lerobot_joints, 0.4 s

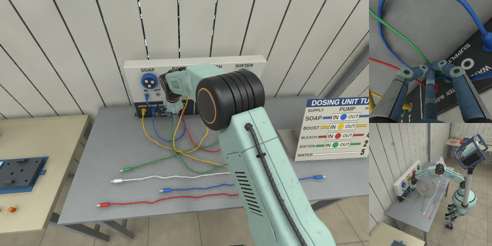R joints -18 47 68 -9 46 14, 637 195 64, 22 0 -98, 96 16 21, 0, tips 0 -6 147, 11 5 148, -5 3 148. Torso joints 278. Base. Head -6 49. Camera 50 202 676, 66 -7 -75, -10 -99 0
{"j1.pos": -18.2, "j2.pos": 46.8, "j3.pos": 68.2, "j4.pos": -8.9, "j5.pos": 46.1, "j6.pos": 14.0, "grip.pos": 0, "thumb_x.pos": 0.0, "thumb_y.pos": -6.1, "thumb_z.pos": 147.4, "index_x.pos": 10.7, "index_y.pos": 5.2, "index_z.pos": 148.1, "middle_x.pos": -5.3, "middle_y.pos": 2.9, "middle_z.pos": 147.6, "t1.pos": 278.1, "forward.pos": 0.0, "left.pos": 0.0, "turn_left.pos": 0.0, "pan.pos": -5.8, "tilt.pos": 48.8}

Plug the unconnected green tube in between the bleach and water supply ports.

{"j1.pos": -18.7, "j2.pos": 44.5, "j3.pos": 72.8, "j4.pos": -9.5, "j5.pos": 43.9, "j6.pos": 15.1, "grip.pos": 5, "thumb_x.pos": 0.0, "thumb_y.pos": 8.8, "thumb_z.pos": 139.1, "index_x.pos": -9.1, "index_y.pos": -5.2, "index_z.pos": 135.7, "middle_x.pos": 12.2, "middle_y.pos": -6.8, "middle_z.pos": 135.1, "t1.pos": 278.0, "forward.pos": -0.2, "left.pos": 0.0, "turn_left.pos": 0.0, "pan.pos": -5.9, "tilt.pos": 48.7}
